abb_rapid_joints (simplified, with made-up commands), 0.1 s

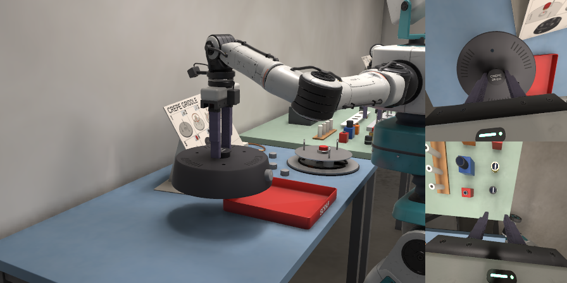R joints 122 89 -115 114 -86 96 -73, 354 -442 138, 0 0 -100, -99 -15 0, 45. L joints 99 89 -82 101 94 -106 26, 359 507 189, 0 -1 -100, 24 -97 1, 49. Torso joints 331. Base. Camera -369 1375 502, 64 -73 -25, -75 -66 0
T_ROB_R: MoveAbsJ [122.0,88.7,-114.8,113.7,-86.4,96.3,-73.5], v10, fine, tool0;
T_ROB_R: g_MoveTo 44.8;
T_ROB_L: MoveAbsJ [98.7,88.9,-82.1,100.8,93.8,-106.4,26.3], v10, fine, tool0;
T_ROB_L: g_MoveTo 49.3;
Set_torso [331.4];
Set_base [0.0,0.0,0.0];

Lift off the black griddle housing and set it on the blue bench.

T_ROB_R: MoveAbsJ [121.4,88.7,-114.3,113.7,-86.5,96.3,-73.5], v30, fine, tool0;
T_ROB_L: MoveAbsJ [99.9,82.8,-84.4,87.0,90.2,-105.4,18.2], v600, fine, tool0;
T_ROB_L: g_MoveTo 39.3;
